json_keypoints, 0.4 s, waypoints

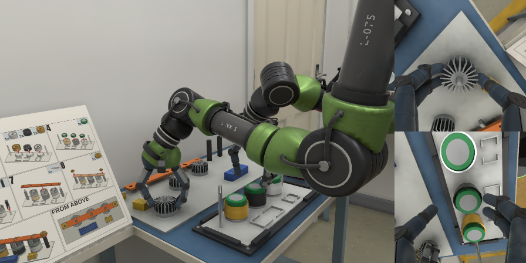R 398 62 78, 1 0 -100, -99 13 -1, 69, tips 0 -44 145, 12 43 147, -12 43 146. L 540 223 29, 0 0 -100, 74 67 0, 47, tips 0 32 145, 12 -32 146, -12 -32 146. Base. Camera 2 701 375, 64 -73 -24, -75 -66 -4
{"right": {"points": [397.5, 62.0, 197.6, 442.5, 56.1, 77.8, 353.7, 67.7, 77.3], "thumb": [0.0, -43.9, 145.3], "index": [11.5, 42.8, 146.6], "middle": [-11.5, 42.6, 146.5]}, "left": {"points": [539.7, 223.2, 149.2, 564.5, 245.2, 29.1, 514.6, 200.3, 29.3], "thumb": [0.0, 32.0, 144.7], "index": [11.5, -32.3, 146.3], "middle": [-11.5, -32.2, 146.4]}, "base": [0.0, 0.0, 0.000]}

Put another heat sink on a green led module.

{"right": {"points": [539.1, 13.7, 203.5, 576.1, -12.2, 83.6, 502.5, 39.5, 83.5], "thumb": [0.0, -43.3, 145.3], "index": [11.5, 43.2, 146.6], "middle": [-11.5, 43.0, 146.5]}, "left": {"points": [539.7, 222.9, 158.6, 559.1, 240.0, 38.5, 519.9, 204.9, 38.7], "thumb": [0.0, 15.3, 140.7], "index": [11.5, -17.5, 143.4], "middle": [-11.5, -18.4, 143.4]}, "base": [0.1, -0.1, 0.000]}
